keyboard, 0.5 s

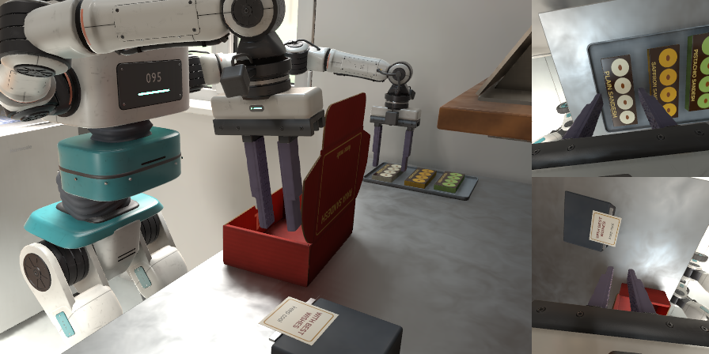R 25 236 565, 15 99 4, -88 11 45, 28. L 368 367 1298, 0 100 0, 86 0 -51, 71. Base. Camera 404, 1 30 95, 100 -3 0

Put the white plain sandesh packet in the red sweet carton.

L> f16 x19
